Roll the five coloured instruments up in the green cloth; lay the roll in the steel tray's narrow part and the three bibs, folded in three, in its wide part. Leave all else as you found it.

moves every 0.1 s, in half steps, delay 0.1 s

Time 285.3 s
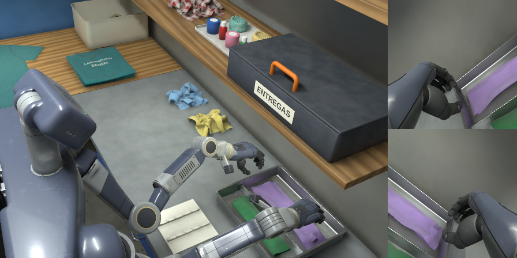C538 R600749456533590526571457555031t515524625i521570625m505570625r487570621l472572609e499748404 L567750513539591515415541466030t515476624i521431625m504431625r487430622l472428609e476736443

R497498499
hold
hold
B500504500
B499511500
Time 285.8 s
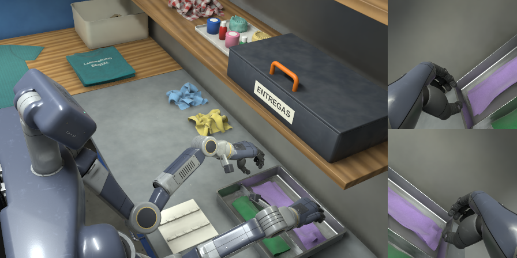C538 R599748456533590526571457555031t515524625i521570625m505570625r487570621l472572609e499748405 L567749513539591515415541466030t515476625i521431625m504431625r487430622l472428609e476736443

B499518500
B499526500
B498533500
B497539500
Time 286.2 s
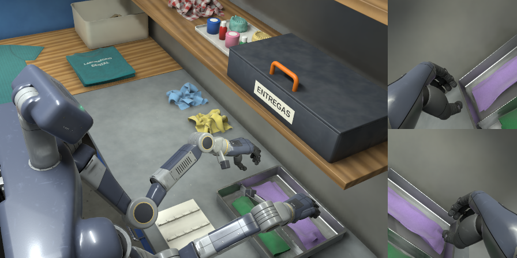C538 R595749464533590527571457555031t515524625i521570625m505570625r487570621l472572609e494748414 L562749521538591515415541466030t515476625i521431625m504431625r487430622l472428609e470736453

B497545501
B497550501
B497555500
B497559500
